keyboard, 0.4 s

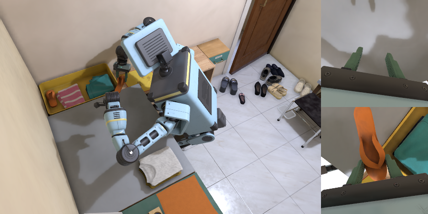R -227 1312 1218, -8 93 -36, -98 0 21, 50. L -245 1239 816, -14 99 -3, 26 7 96, 56. Base. Camera 1754, 3 80 60, 100 -4 0

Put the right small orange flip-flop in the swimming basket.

R> x5 B 1 0 2.0
